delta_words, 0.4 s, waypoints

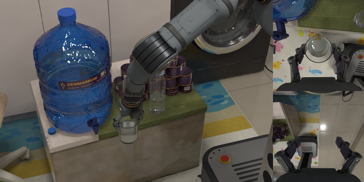R 523 780 1742, 0 100 0, 96 0 27, 106. L -50 1104 1157, -12 97 23, 90 0 45, 78. Camera 1581, -1 63 77, 100 2 0

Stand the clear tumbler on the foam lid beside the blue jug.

R right 0 tipaway 0 L right 11 up 23 away 84 tipaway 0 close 10
